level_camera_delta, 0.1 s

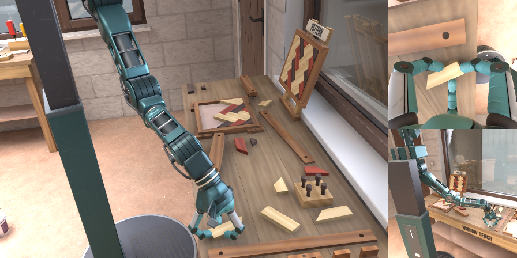R -3 672 663, 0 100 0, -81 0 58, 37, tips 0 -28 137, 22 13 137, -23 13 137. Base. Camera 1479, -5 48 88, 100 10 0

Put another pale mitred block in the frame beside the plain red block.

R500501500500500500484t500502498i497498498m505497497 B500500500
